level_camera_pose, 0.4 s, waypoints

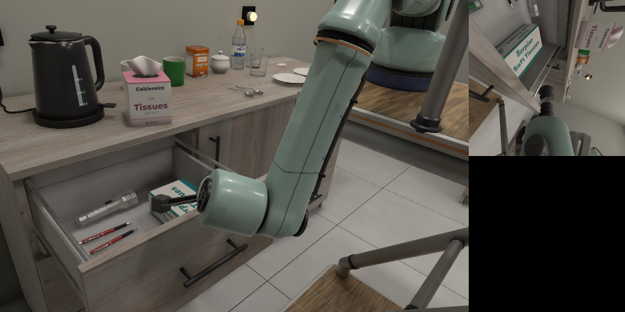R -32 360 553, -23 44 87, -44 -85 31, 40. Camera 602, 3 47 88, 100 -7 0
R492590388477544587456415531040

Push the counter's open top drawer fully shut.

R498595380453525584467406509040
